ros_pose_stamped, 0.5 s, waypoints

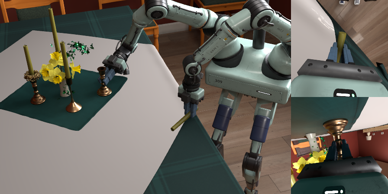R 326 -545 66, 94 -5 -35, 5 100 -1, 18. L 305 -130 15, 0 0 -100, 17 98 0, 18. Camera 1510 396 1021, -70 -43 -58, -50 87 -4
right_pose: {position: {x: 0.3262, y: -0.5454, z: 0.0659}, orientation: {x: 0.018, y: 0.820, z: -0.017, w: 0.571}}
right_gripper: {position: 0.0185}
left_pose: {position: {x: 0.3053, y: -0.1304, z: 0.0155}, orientation: {x: 0.088, y: 0.996, z: 0.000, w: 0.002}}
left_gripper: {position: 0.0181}

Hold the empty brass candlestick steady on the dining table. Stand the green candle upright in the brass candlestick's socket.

right_pose: {position: {x: 0.3263, y: -0.5429, z: 0.0545}, orientation: {x: 0.019, y: 0.829, z: -0.014, w: 0.559}}
right_gripper: {position: 0.0000}
left_pose: {position: {x: 0.3056, y: -0.1315, z: 0.0423}, orientation: {x: 0.089, y: 0.996, z: -0.003, w: 0.005}}
left_gripper: {position: 0.0000}
